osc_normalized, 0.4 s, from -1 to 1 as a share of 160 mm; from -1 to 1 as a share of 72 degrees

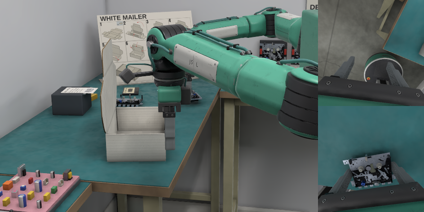R 468 -522 31, 0 -1 -100, 16 -99 1, 95. L 536 278 142, 0 0 -100, -1 -100 0, 80. Base. Camera 549 1372 524, 1 -96 -27, -100 0 -2

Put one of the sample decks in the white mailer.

[0.203, 0.432, 0.235, 0.002, 0.000, 0.200, -0.55, 0.000, 0.002, 0.000, 0.000, 0.000, 0.000, -0.45, 0.000, 0.000, 0.000]
